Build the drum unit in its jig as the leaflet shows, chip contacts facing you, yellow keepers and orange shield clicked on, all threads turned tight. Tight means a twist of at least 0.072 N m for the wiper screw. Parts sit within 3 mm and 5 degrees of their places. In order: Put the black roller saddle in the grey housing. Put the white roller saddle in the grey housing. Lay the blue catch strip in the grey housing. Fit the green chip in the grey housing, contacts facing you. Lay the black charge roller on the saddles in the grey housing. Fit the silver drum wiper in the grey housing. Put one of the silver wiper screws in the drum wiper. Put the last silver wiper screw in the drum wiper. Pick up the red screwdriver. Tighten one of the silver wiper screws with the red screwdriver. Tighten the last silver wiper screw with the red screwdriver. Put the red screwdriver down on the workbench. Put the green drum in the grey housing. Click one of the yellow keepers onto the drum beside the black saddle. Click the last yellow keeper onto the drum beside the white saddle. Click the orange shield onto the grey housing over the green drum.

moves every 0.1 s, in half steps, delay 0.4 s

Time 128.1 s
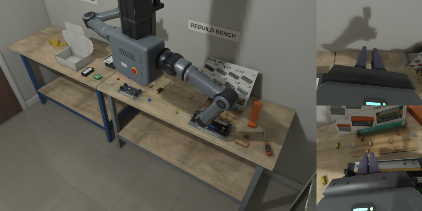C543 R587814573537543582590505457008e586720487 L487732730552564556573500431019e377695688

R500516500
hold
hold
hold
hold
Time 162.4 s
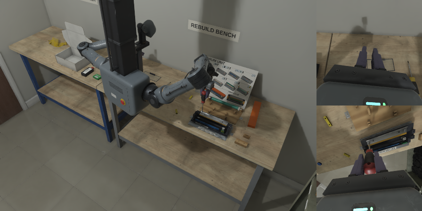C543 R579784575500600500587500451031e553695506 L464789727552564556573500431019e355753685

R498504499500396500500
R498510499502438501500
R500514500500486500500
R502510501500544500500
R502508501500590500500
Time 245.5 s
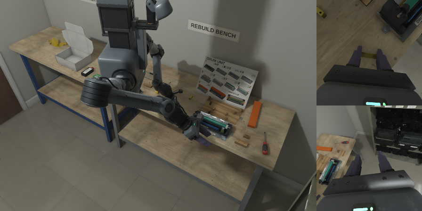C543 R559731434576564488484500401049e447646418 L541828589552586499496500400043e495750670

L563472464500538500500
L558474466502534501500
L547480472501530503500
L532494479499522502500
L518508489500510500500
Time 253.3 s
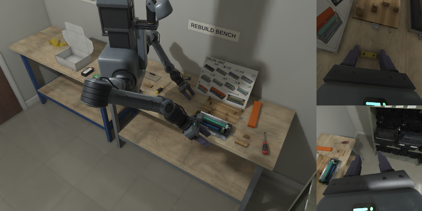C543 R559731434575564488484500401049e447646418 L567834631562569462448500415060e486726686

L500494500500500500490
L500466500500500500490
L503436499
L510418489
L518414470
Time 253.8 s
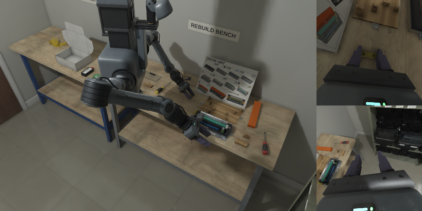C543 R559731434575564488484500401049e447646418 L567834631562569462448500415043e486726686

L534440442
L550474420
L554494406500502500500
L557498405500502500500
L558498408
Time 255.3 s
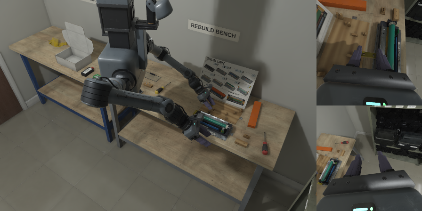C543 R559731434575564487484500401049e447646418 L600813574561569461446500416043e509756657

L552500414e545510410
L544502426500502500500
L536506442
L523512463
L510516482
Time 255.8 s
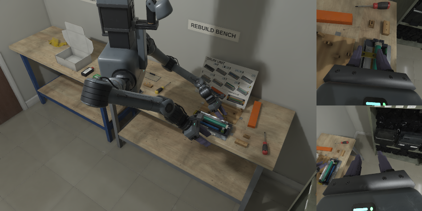C543 R559731434575564487484500401049e447646418 L615814548560569461445500416043e523761632

L501512496
L500504500
hold
hold
hold
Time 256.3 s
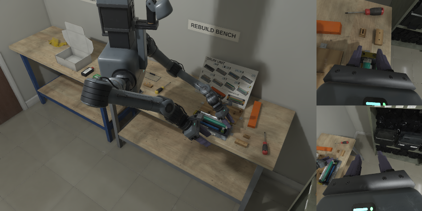C543 R559731434575564487484500401049e447646418 L622816536560569460444500417043e528761622

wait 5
L500504500
L500506500
L501508498
L501510498
L500510500
L499512502
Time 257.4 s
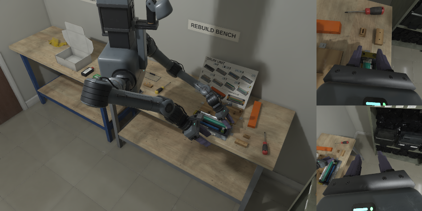C543 R559731434576564488484500401049e447646418 L622817536560569460445500417043e528761622

L499516502
L499520502
L499524502
L499528502
L499534502
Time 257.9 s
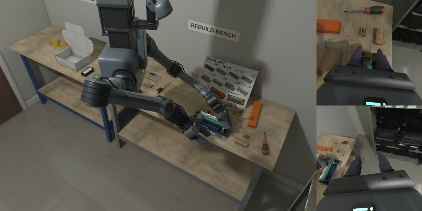C543 R559731434576564488484500401049e447646418 L622818536561569460445500417043e528761621

L498500499500500500500
L498500499501500503500
hold
hold
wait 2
L500500500
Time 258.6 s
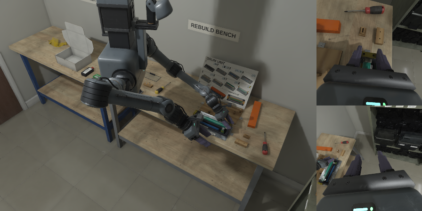C543 R559731434575564488484500401049e447646418 L622818536560569460445500417043e528761621

L499504502
L499508504
L499512504
L499514504
L499512504
L497512501
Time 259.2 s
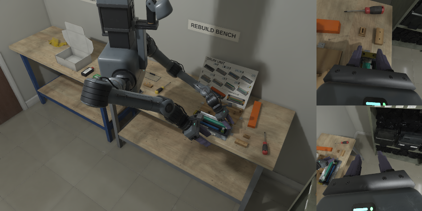C543 R559731434576564488484500401049e447646418 L622818536560569460444500417043e528761621

L497510501
L500510500
hold
L502508501
hold
L501508503
hold
L501506504
hold
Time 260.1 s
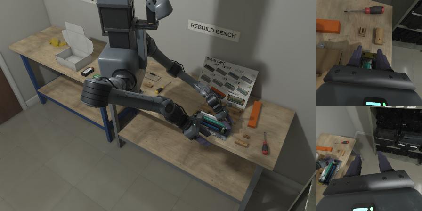C543 R559731434575564488484500401049e447646418 L622818536560569460445500417043e528761621

L499508502
hold
hold
L500496500
L499492502
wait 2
L500498500
hold
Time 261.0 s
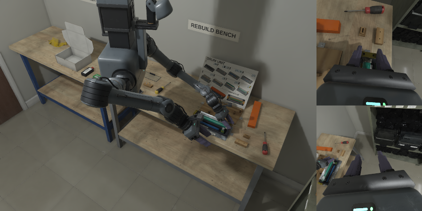C543 R559731434575564488484500401049e447646418 L622817536560569460445500417043e528761622

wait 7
L500502500
hold
L500506500
L500508500
L500510500
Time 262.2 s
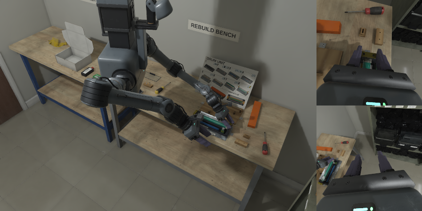C543 R559731434575564488484500401049e447646418 L622817536560569460445500417043e528760622

L500510500
L500510500
L500510500
L500510500
L500514500
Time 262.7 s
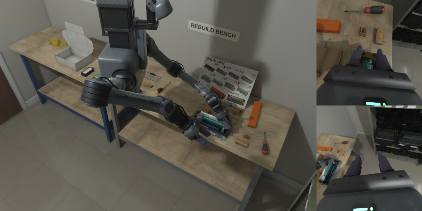C543 R559731434575564488484500401049e447646418 L622818536560569460445500417043e528760621

L500518500
L500522500
L498528499
L498532499501500503500
L500500500500500500500
L500498500501500503500
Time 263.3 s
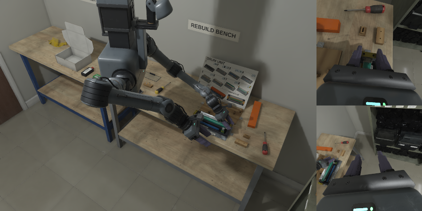C543 R559731434576564488484500401049e447646418 L622819536561568460445500417043e528761621

hold
hold
hold
hold
L501498498500500500526
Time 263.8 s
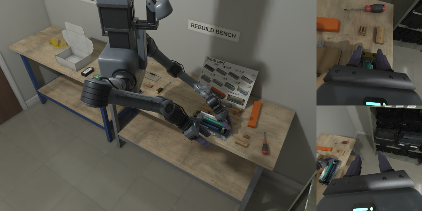C543 R559731434575564488484500401049e447646418 L622820536560569460445500417043e529761621

hold
hold
L500498500
hold
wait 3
L500494500
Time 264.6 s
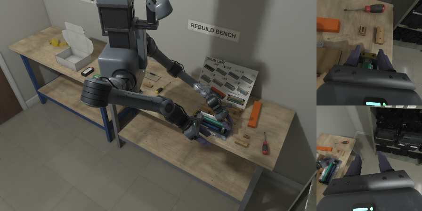C543 R559731434576564488484500401049e447646418 L622819536560569460445500417066e529760621

L500472500
L502450501
L502442501
L501444503
L500452500
L500462500
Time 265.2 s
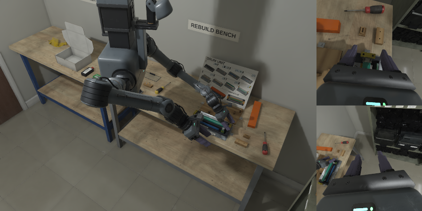C543 R559731434575564488484500401049e447646418 L622817536560569460445500417069e529760622

L500480500
hold
hold
hold
B500501498
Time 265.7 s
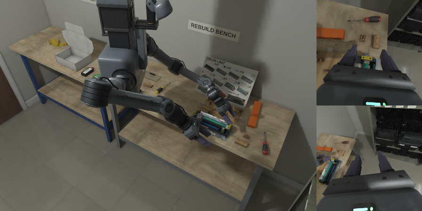C543 R559731434576564488484500401049e447646418 L622803536560569460445500417069e531757625

B500502491
B499503483
B499504475
B499506468
B499508461
B498509454
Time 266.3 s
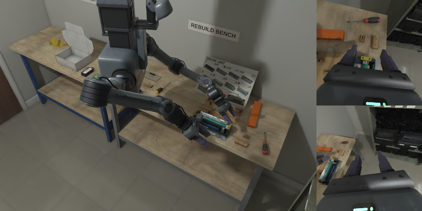C543 R557731433575564486482500402049e444646419 L622802534559569459443500418069e533757624

B498510447
B498511441
B498512436
B498513432
B498513428
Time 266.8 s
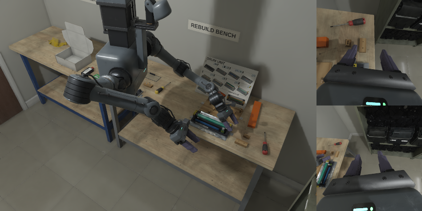C543 R539731423572564475468500405049e423646427 L618802513553569451432500427069e544757614

B498514425
B498515422
B498515420
B498515419
B498515420
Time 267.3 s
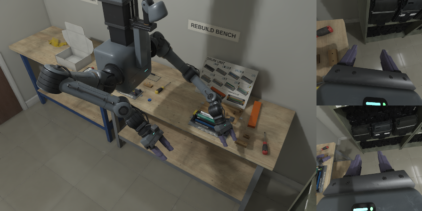C543 R504731412564564457444500417049e392646447 L604802478538569439415500447069e559757595

B498515421
B498515422
B498514423
B498514426
B498513431
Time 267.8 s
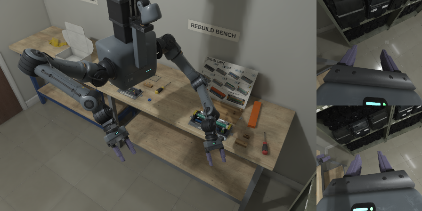C543 R460731412547564440421500438049e365646479 L576802444517569430403500476069e570757568

B499512435
B499511440
B498510446
B498509452
B499508458
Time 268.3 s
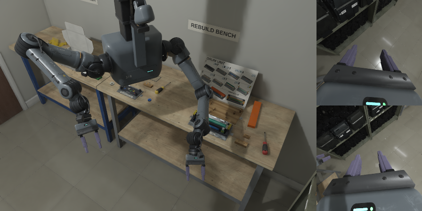C543 R422731423528564429407500463049e350646514 L542802422497569428400500505069e571757543

B499507465
B499505473
B499504481
B499502489
hold
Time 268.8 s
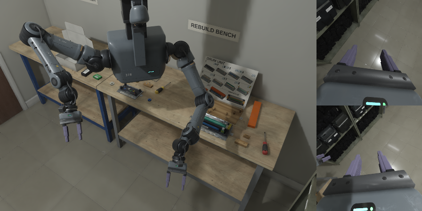C543 R401731436515564425402500480049e346646535 L518802413484569430403500522069e569757529

hold
hold
hold
hold
L528502528507488504500
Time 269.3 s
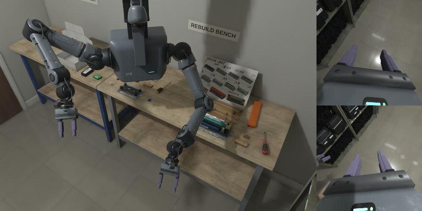C543 R393731441510564424401500487049e345646544 L510802410479569431404500529069e568757523

L559502558515476511500
L574504575521470513500
L575504578521466513500
L577504578522464516500e516522558
L578504581522464516500e508522553
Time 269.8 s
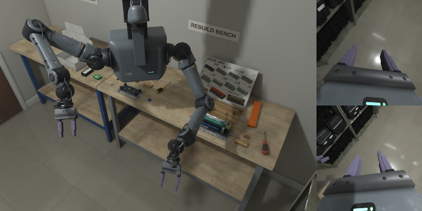C543 R393731441510564424401500487049e345646543 L516802417483572433402495520069e572759529

L578504583523464514500
L576504582525464515500
L577504580524464516500e519498525
L577504580522464516500e552472522
L580502583523464514500e579448522
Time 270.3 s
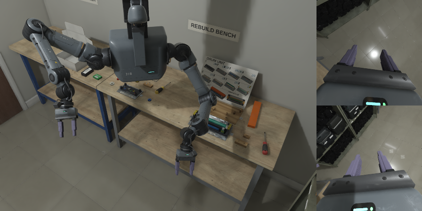C543 R393731441510564424401500487049e345646543 L538803439493583445403481484069e577764544

L578502583525466515500e583436528
L578502583523464512500e579430535
L576504582520464509500e575424542
L578504583518462504500e571416545
L578500581516460501500e566408543
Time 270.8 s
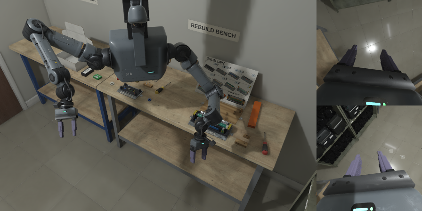C543 R394731441510564424401500487049e345646543 L558803459496592460416475451069e588759550

L578500581517460499500e558404540
L578502581516460497500e546404534
L578502583516458497500e535414535
L578500583517458499500
L578500583517460499500
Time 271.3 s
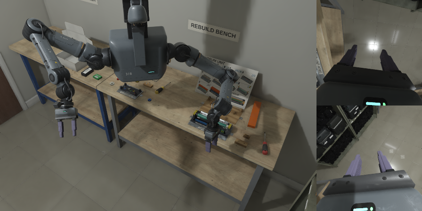C543 R393731441510564424401500487049e345646543 L582804483504597478444484418069e611731563

L576500582515460499500
L576500582515458499500
L576500582516460497500
L577500580514460496500
L576500582515462494500
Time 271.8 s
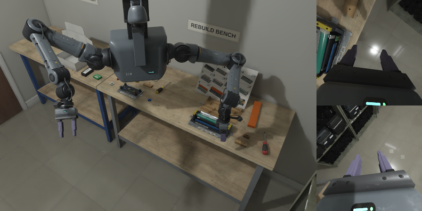C543 R393731441510564424401500487049e346646543 L602804504511599495477497403069e618714571

L576498582512462489500
L577498580509462484500
L578498581510464482500
L577498580510464482500
L578498581511462480500
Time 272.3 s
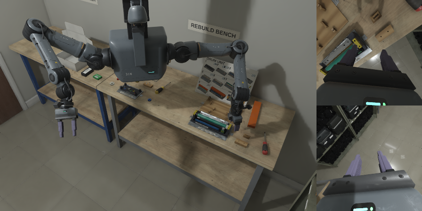C543 R393731441510564424401500487049e346646543 L626804529515598514520511403069e619694578

L578498581509462480500
L576498582509462480500
L576498582509462478500
L574498582511462478500
L574498582511462480500
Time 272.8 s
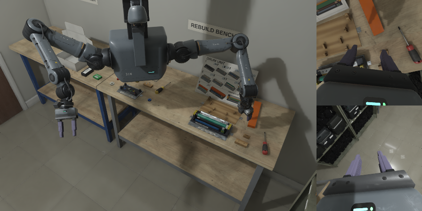C543 R393731441510564424401500487049e346646543 L649804551524592530556512418069e619687579

L575502580509464480500
L570514576508466482500
L551544555506476487500
L532574532505486491500
L510582514
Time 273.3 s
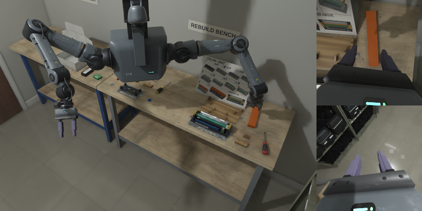C543 R394731441510564424401500487049e346646543 L670803574527584548583505445069e619692579

L501572503501500498500
L501552496
L499536497
L501518498
L501504498500500500500
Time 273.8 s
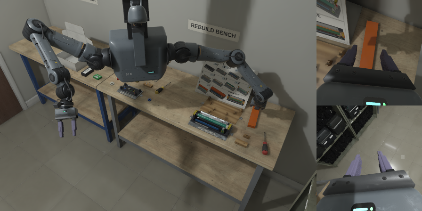C543 R393731441510564424401500487049e346646543 L678820583526580554590500457069e617715577

L501500498
hold
hold
hold
L504520508
